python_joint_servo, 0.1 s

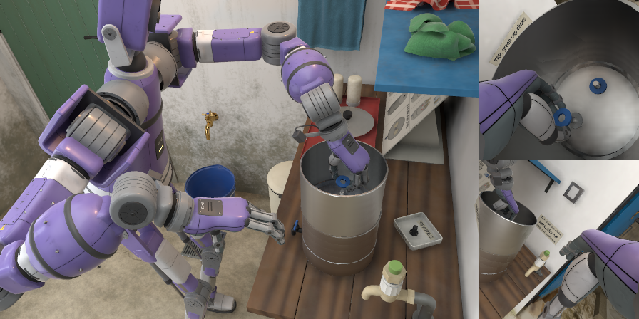R joints 147 108 -113 136 -98 57 -167, 379 -321 350, 29 10 -95, 90 30 31, 96, tips 15 -12 123, 21 106 124, 4 106 125, -13 107 122. L joints 104 17 -92 85 66 -73 44, 537 -20 219, -13 19 -97, -89 42 20, 27, tips 15 -26 124, 24 -69 126, 6 -68 125, -10 -42 58. Torso joints 504. Base. Camera 538 -721 921, -26 70 -66, 96 25 -12
right.servo_j([2.569, 1.893, -1.967, 2.369, -1.708, 0.993, -2.909])
right.gripper.move(0.096)
right.move_thumb(0.015, -0.012, 0.123)
right.move_index(0.021, 0.106, 0.124)
right.move_middle(0.004, 0.106, 0.125)
right.move_ring(-0.013, 0.107, 0.122)
left.servo_j([1.814, 0.295, -1.610, 1.478, 1.158, -1.267, 0.764])
left.gripper.move(0.027)
left.move_thumb(0.015, -0.026, 0.124)
left.move_index(0.024, -0.069, 0.126)
left.move_middle(0.006, -0.068, 0.125)
left.move_ring(-0.010, -0.042, 0.058)
torso.move(0.504)
base.move(0.000, 0.000, 0.000)

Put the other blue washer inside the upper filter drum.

right.servo_j([2.568, 1.893, -1.969, 2.369, -1.709, 0.992, -2.909])
left.servo_j([1.773, 0.286, -1.625, 1.456, 1.129, -1.237, 0.753])
left.gripper.move(0.013)
left.move_thumb(0.016, -0.033, 0.123)
left.move_index(0.023, -0.064, 0.125)
left.move_middle(0.006, -0.066, 0.125)
left.move_ring(-0.010, -0.041, 0.058)
